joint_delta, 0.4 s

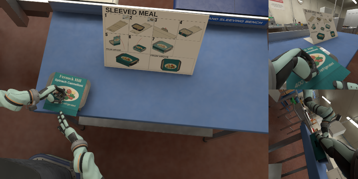R joints 5 68 3 141 -127 45 154, 428 -215 905, 51 18 -84, 43 80 42, 25, tips 47 87 63, 23 120 81, 3 129 85. L joints 80 28 -56 101 60 -69 117, 528 -140 946, -8 -71 -70, -99 11 0, 0, tips 16 -34 89, 16 -41 91, 6 -38 53. Torso joints 169. Base. Camera 364 -505 1963, 28 8 -96, 30 -95 1

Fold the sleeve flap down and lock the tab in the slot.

R513464471488473513478501t500500500i500500500m500500500 L495496497494495506496500t502484490i503515488m500500500 T501 B500500500
